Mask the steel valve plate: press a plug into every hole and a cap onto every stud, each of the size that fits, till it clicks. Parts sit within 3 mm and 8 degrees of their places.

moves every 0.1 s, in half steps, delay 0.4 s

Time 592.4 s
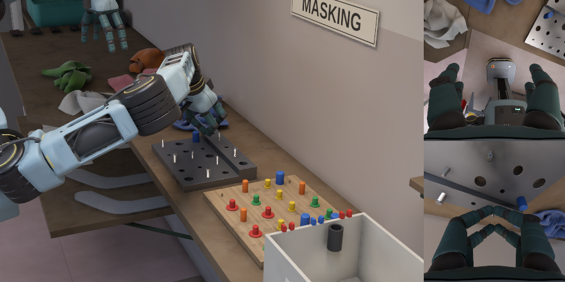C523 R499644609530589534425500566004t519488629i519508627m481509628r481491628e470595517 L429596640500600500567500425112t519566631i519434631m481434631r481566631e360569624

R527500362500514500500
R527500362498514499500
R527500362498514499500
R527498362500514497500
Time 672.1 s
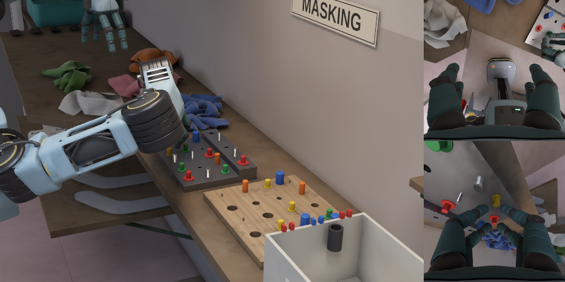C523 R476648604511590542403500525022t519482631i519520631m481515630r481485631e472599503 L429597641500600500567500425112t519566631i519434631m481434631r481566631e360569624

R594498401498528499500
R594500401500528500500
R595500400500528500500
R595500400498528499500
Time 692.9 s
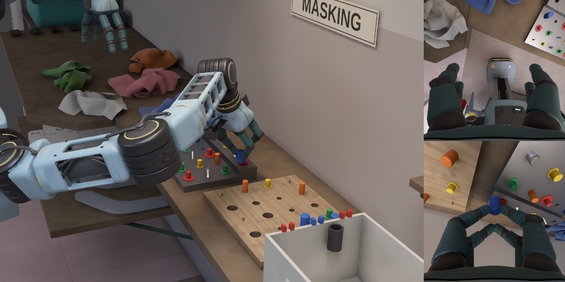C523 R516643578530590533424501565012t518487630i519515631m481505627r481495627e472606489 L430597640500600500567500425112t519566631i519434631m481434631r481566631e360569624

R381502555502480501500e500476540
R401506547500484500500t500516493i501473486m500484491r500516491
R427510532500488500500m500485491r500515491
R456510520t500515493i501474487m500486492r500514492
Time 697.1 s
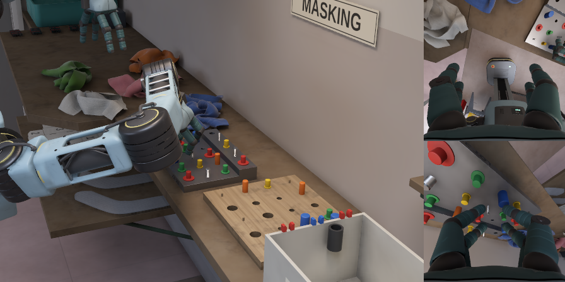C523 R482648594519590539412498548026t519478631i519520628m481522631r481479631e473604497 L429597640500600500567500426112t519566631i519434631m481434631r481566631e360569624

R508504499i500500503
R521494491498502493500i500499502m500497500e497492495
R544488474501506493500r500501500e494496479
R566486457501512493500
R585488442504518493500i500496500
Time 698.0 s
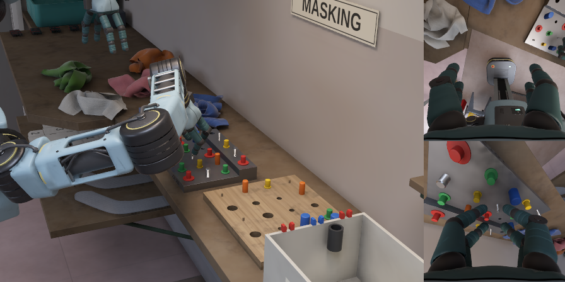C523 R490646590522590538414499551023t519481631i519520631m481519631r481481631e472604492 L430597641500600500567500425112t519566631i519434631m481434631r481566631e360569624

R603500430501522496500
R601500429502522494500e494510479
R597500431502522494500
R590502435504520495500
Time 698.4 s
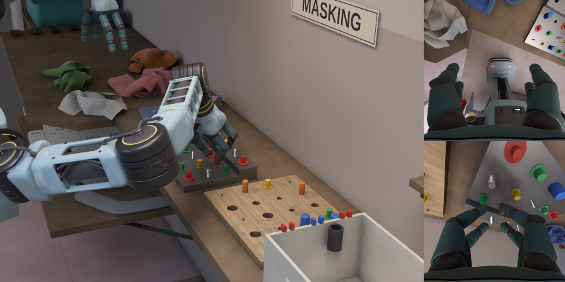C523 R507646579528588537421499561021t518481631i519519631m481519631r481481631e471608484 L430597640500600500567500425112t519566631i519434631m481434631r481566631e360569624

R573508449503516497500
R550514464
R527512481500506497500
R511508491
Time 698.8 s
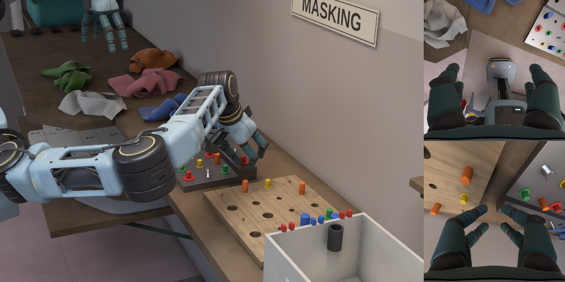C523 R522646568534587535428500569021t519481631i519519631m481519631r481481631e470610481 L430597640500600500567500425112t519566631i519434631m481434631r481566631e360569624

hold
hold
hold
R497512500t500506500i500495500m500495500r500506500
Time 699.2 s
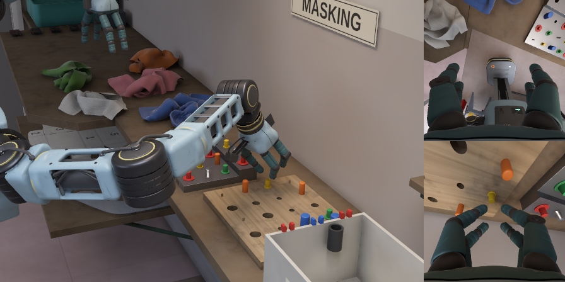C523 R533648561537587534433500574021t519481631i519519631m481519631r481481631e470612480 L430597640500600500567500425112t519566631i519434631m481434631r481566631e360569624

R496524502
R497528500t500506500i500495500m500495500
R497522500t500506500i500495500m500495500r500506500
Rt500506500i500495500m500495500r500506500
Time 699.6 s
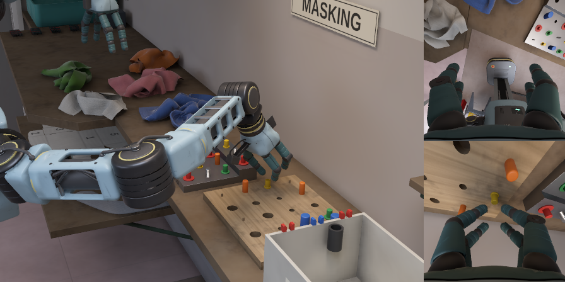C523 R533649561537587533433500575019t518482631i519518631m481518631r481482631e470612480 L430597640500600500567500425112t519566631i519434631m481434631r481566631e360569624

Rt500501500i500500499m500495500
Ri500500499m500495500r500506500
Rm500495500r500505500
Rt500500499m500495500
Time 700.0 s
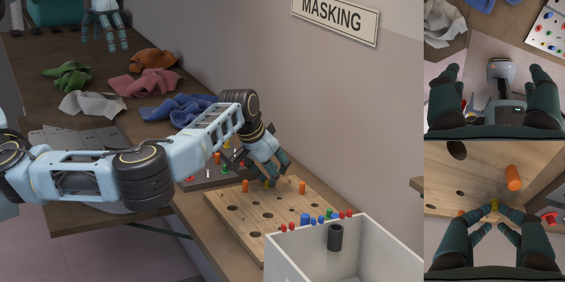C523 R533653561538587533433500575009t518489632i519514631m481513631r481488631e470613480 L430597640500600500567500425112t519566631i519434631m481434631r481566631e360569624

Rt500506498i500494498m500495498r500505497
Rt500510496i500488496m500490494r500511494
Rt500513495i500483493m500485491r500516491
Rt500511495
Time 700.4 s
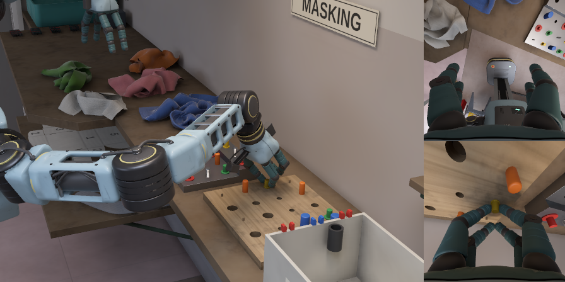C523 R533653561537587533433500575010t518489632i519515631m481508631r481494632e470613479 L430597640500600500567500425112t519566631i519434631m481434631r481566631e360569624

Ri500483493
R497488500
R496470502
R491446511500502500500
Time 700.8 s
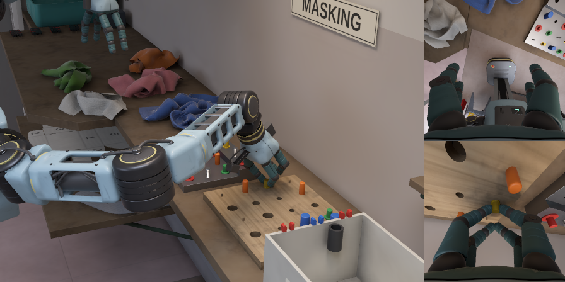C523 R533653561537587533433500575006t518491631i519514631m481506630r481495631e470613479 L430597640500600500567500425112t519566631i519434631m481434631r481566631e360569624

R481426525500504500500
R465424549500508500500e505460536
R447438573500510500500
R434458591500514500500
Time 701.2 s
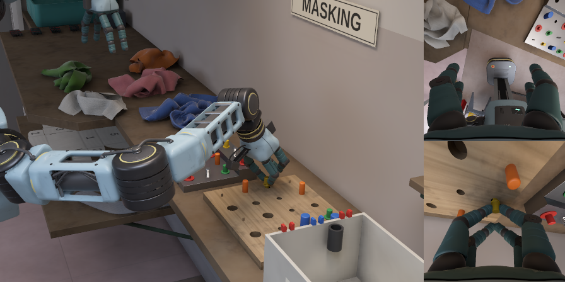C523 R533651561537587533433500575006t518491631i519514631m481506630r481495631e470613480 L430597640500600500567500425112t519566631i519434631m481434631r481566631e360569624

R428478602500514500500
R424490606500514500500
R423498608500514500500
R423500608500514500500e501466591
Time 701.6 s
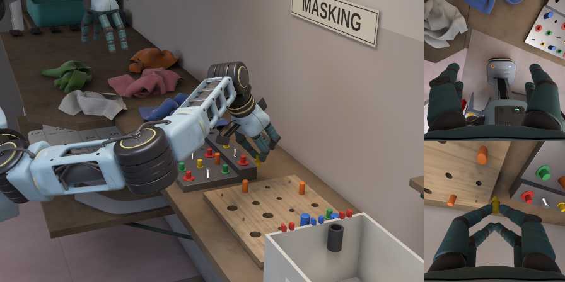C523 R526639572539587531438500578006t518491631i519514631m481506630r481495631e471606487 L429597640500600500567500425112t519566631i519434631m481434631r481566631e360569624

R423498608501516498500
R423502608501516498500
R424508606503514500500
R429524597502512501500
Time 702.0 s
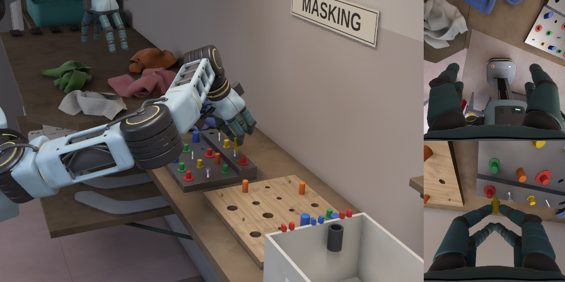C523 R514638589541587527445501583006t518491631i519514631m481506630r481495631e472600501 L430597640500600500567500425112t519566631i519434631m481434631r481566631e360569624

R440544581502510501500
R457552558500508500500
R474552533
R488536514
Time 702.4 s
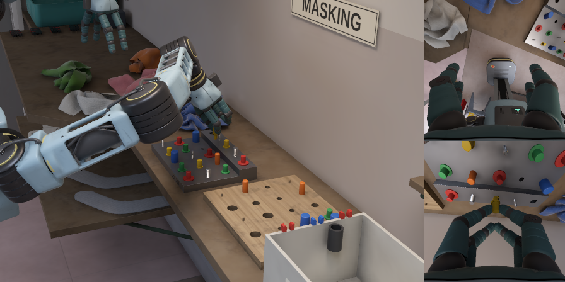C523 R502640606544587524452500588006t518491631i519514631m481506630r481495631e471596517 L429597641500600500567500425112t519566631i519434631m481434631r481566631e360569624

R496522502
hold
R498502499
Rt500509496i500482492
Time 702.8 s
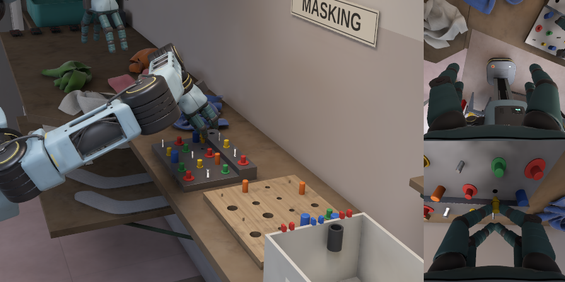C523 R496648614545587522455501590006t518491631i519514631m481506630r481495631e470598526 L429597641500600500567500425112t519566631i519434631m481434631r481566631e360569624

hold
Rt500512494i500478489m500483490r500518489
R500500497t500520489i500468480m500472481r500529480
R501504496t500524485i500462474m500467474r500534473
R501510496m500466474
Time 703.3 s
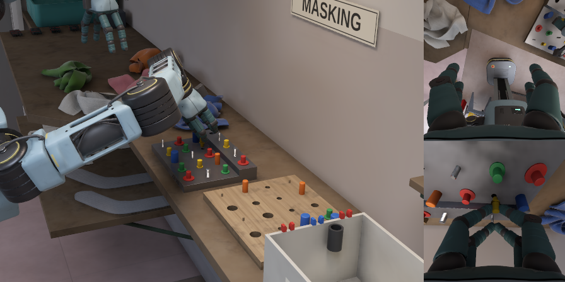C523 R496649614545587522455500589006t518491631i519513631m481506630r481495630e470599526 L429597641500600500567500425112t519566631i519434631m481434631r481566631e360569624

R498514496t500524486
R497516497
R498518499e500502500
R501528498
R501536498
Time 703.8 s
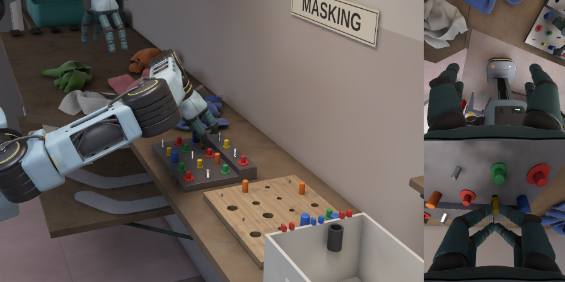C523 R497650614545587522455500589005t518492630i519513630m481505630r481496630e470599525 L429597641500600500567500425112t519566631i519434631m481434631r481566631e360569624

R500532500
R500526500500500500500
R500508500t501525485i500464475
R500492500
